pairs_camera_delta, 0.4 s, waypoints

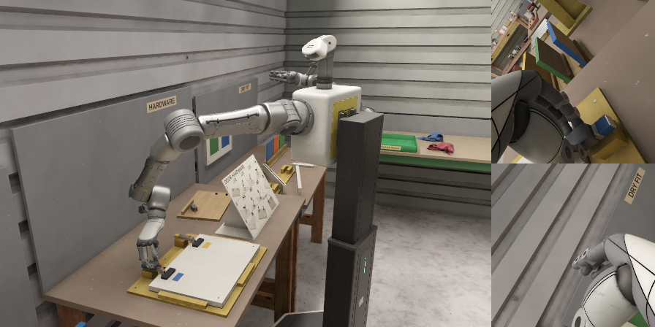R 161 -479 2086, -97 -3 -25, -23 -26 94, 104, tips 9 -10 133, 25 112 135, 7 113 135, -11 113 131. L -321 342 1348, 19 96 19, 32 -25 91, 17, tips 16 -34 134, 25 -67 136, 6 -67 135, -12 -47 60. Base. Camera 809, 0 -95 -31

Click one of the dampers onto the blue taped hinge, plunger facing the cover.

R: position x=+1 y=+0 z=+1 rotation rx=+0.0 ry=+0.0 rz=+0.0 | L: position x=+1 y=+7 z=+3 grip=-15 thumb thumb_x=+2 thumb_y=-22 thumb_z=-7 index index_x=-1 index_y=+13 index_z=-4 middle middle_x=+0 middle_y=+8 middle_z=-3 ring ring_x=+0 ring_y=+0 ring_z=+0 | base forward=+0 left=+0 turn_left=+0.0
